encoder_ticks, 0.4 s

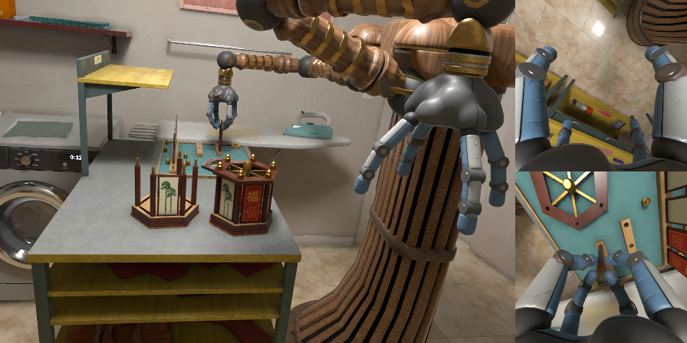R joints 78 88 -90 109 88 -90 89, 593 -498 148, 0 0 -100, 53 -85 0, 27, tips 0 -24 178, 24 0 179, 0 23 179, -23 0 179. L joints 10 110 75 126 -114 -90 -49, 202 654 341, 0 0 -100, 0 -100 0, 195, tips 0 110 179, 110 0 179, 0 -110 179, -110 0 179. Torso joints 331. Base. Camera 511 1218 544, -6 -94 -33, -99 2 10
2939,3047,1022,3286,3044,1022,3057,27,0,-24,178,24,0,179,0,23,179,-23,0,179,2167,3297,2905,3483,748,1025,1489,195,0,110,179,110,0,179,0,-110,179,-110,0,179,331,0,0,2048

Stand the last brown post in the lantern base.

2940,3046,1021,3287,3042,1022,3058,17,0,-16,178,15,0,178,0,16,178,-15,0,179,2167,3297,2905,3483,748,1025,1488,195,0,110,179,110,0,179,0,-110,179,-110,0,179,331,0,0,2048
